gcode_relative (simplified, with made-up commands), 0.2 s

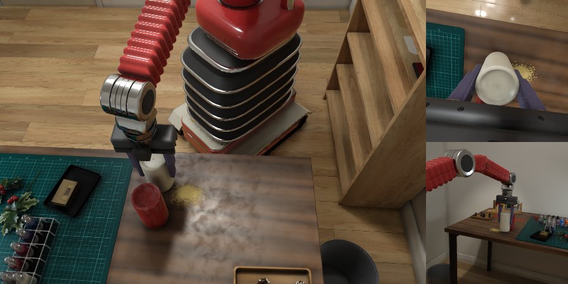R 676 395 80, -1 0 -100, -71 70 0, 65. Camera 812 810 799, -34 -45 -83, -76 65 -4

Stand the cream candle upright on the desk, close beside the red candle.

G91 G1 X3.0 Y-2.5 Z-14.7 A0.0 B0.0 C0.0 S55.3
